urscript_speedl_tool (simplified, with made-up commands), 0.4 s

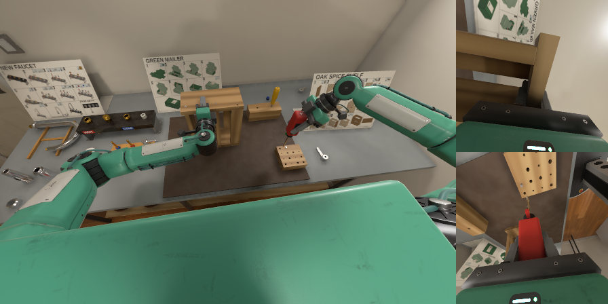R 266 476 415, -53 85 -2, 2 -1 -100, 42. L -102 426 504, -14 0 99, 0 -100 0, 18. Base. Head -9 58. Camera 702, 0 85 52, 100 0 0

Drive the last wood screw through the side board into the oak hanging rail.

right: speedl(in_tool([0.057, -0.023, -0.002, 0.01, 0.02, -0.01]), a=5)
right: rq_move(181)
left: speedl(in_tool([0.000, 0.000, 0.000, 0.00, 0.00, 0.00]), a=5)
left: rq_move(255)
set_base([0.000, 0.000, 0.000])
set_head([0.00, 0.00])
